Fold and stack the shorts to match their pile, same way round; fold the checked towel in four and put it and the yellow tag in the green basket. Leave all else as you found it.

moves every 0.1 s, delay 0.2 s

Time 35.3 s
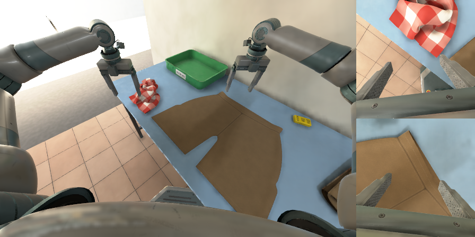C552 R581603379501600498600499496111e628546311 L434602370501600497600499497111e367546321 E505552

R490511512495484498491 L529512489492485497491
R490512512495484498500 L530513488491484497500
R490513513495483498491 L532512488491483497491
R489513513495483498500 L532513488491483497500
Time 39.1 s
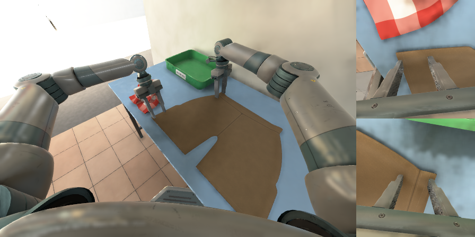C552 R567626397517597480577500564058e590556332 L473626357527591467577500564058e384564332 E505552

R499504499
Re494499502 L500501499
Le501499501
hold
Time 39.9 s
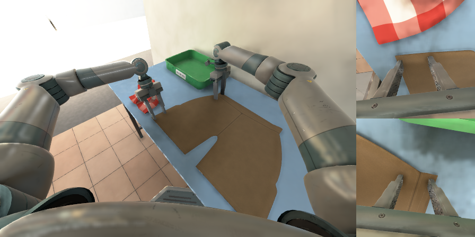C552 R566630397517597480577499564058e589556333 L473629357527591467577500564058e384565333 E505552

R498501497 L503501501
R498501496499500500492 L503501501501500500492
R497501496 L503501501
R497502496500500500494 L503501501500500500494
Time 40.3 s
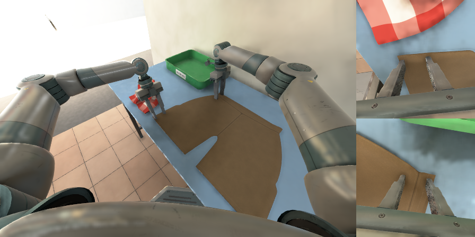C552 R566630397517597481577500564048e590556332 L474629357527591468577500564048e384565333 E505552

R498502496 L503501501
R498501496500500501494 L503501501500500500494
R498501496 L504501502
R498501496499500500494 L503501502500500500494
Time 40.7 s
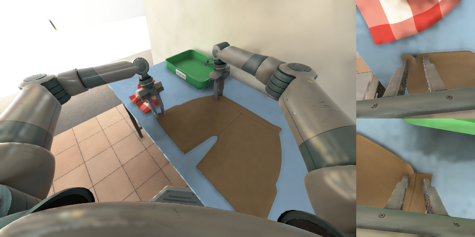C552 R565630396517597481577499564035e590557332 L475629358527591467577500564035e385565333 E505552

R498502496 L503501502
R498502496500500500494 L503501501501500500494
R497502496 L503501501
R498502496500500501493 L503501501501500500494
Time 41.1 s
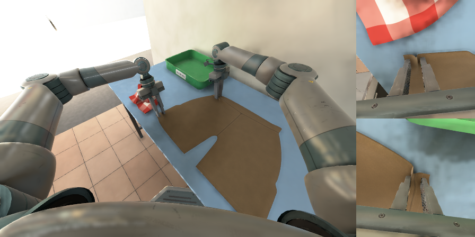C552 R564630396517597480577499564024e590557332 L476629359527590467577500564023e386565334 E505552

R497501496 L503501501
R498501496499500500496 L503501501500500500496
R497501496 L503501501
R498502496 L503501501500500500495
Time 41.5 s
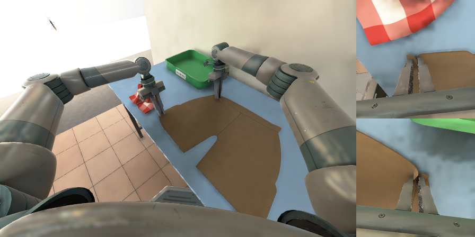C552 R563630395517597481577500564012e591557332 L476629360527591468577500564012e387565334 E505552

R497502496 L503501501
R498502496500500501500 L503501501
hold
hold
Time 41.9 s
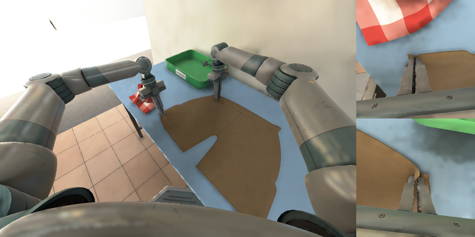C552 R563630394517596480577499564008e590557332 L477629360527591467577500564003e388565335 E505552

L501501500
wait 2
R500499498 L501496499
R500496498500500501500 L501492499501500501500
R500493498501500501500 L502486498502500502500
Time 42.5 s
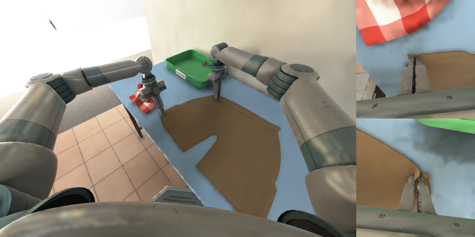C552 R562630394517597481577500564008e591557332 L478629361527591467577500564003e389565335 E505552

R500490497 L503481496503500502500
R501487497502500502495 L504477494503500502500
R501485497502500502500 L505474493503500502500
R502485497502500502500 L506472492503500503500
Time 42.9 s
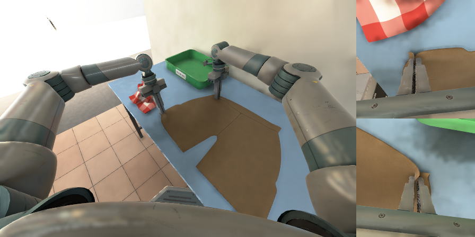C552 R562628393516597481577500564007e592556331 L478626360526592469577500564003e389563335 E505552

R502485496502500502500 L508470491504500504500
R503484496503500503500 L509467489505500504500e508476506
R503482495504500503500 L511464486505500505500
R504482495504500503500 L514461482506500505500
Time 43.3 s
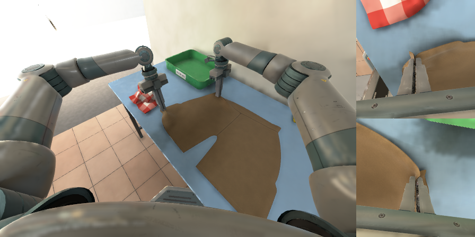C552 R563623393514598483577500564005e596554330 L480617358523594473577500564003e389557336 E505552

R505482494504500503500 L517461479506500506500
R506483493503500504500 L519461477506500506500
R506483493504500504500 L519462476506500506500
R506485493504500504500 L519465476506500505500
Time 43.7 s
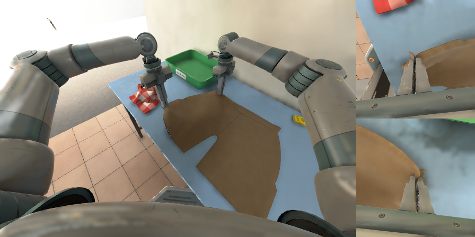C552 R564618392511599488577500564005e603551327 L484604353517596480577500564003e393547338 E505552

R504485493504500503500e516493492 L519468476506500505500
R504486493503500503500 L519471477506500505500
R504487494503500503500 L518473477506500505500
R504488494503501503500 L517476478505500505500
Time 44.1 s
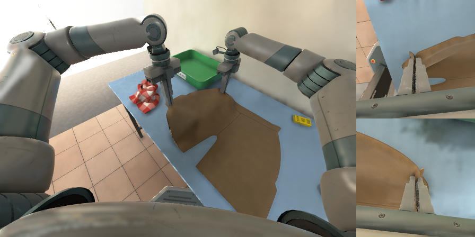C552 R565613389506600493577500564005e610550324 L491592345511599488577500564003e400537341 E505552

R504489495503500503500 L516478479505500504500
R503490495503500502500 L515481481504500504500
R503492495503500502500 L514484482504500503500
R502493496 L512487484504500503500
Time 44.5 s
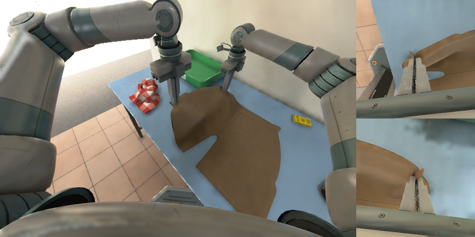C552 R567609388503600496577500564005e615548321 L497584337505600494577500564003e409528343 E505552

R502494497502500502500 L509490487503500502500
R500496498501500501500 L505493492502500502500
R500498498 L502496495
L500498498
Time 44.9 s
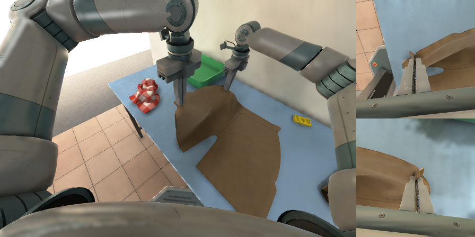C552 R568607387501600499577500564005e618547319 L501580333501600499577500564003e417521343 E505552

hold
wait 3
R499498499
hold
hold
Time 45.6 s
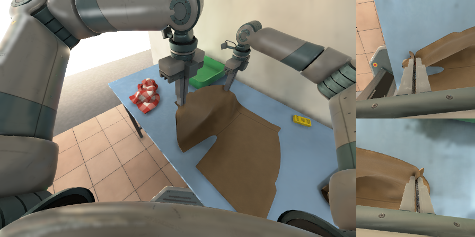C552 R568606386500600500577500564005e618547318 L502578331500600500577500564003e419520343 E505552

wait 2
R500499501 L500499501 B499500500
R501499503 L501499503 B496501500
R502499506 L503499506 B493503500
R504498508 L504499507 B491504500
R504497510 L505499510 B489504500
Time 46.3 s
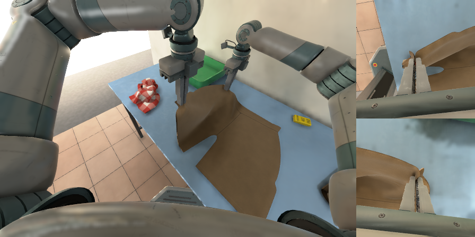C552 R568606387500600499577501564005e618547319 L502579332500600500577500564003e419520343 E505552

R506498513 L506499512 B487505500
R507499514 L507499514 B486505500
R507499515 L507499515 B486506500
R507499515 L506499516 B486506500
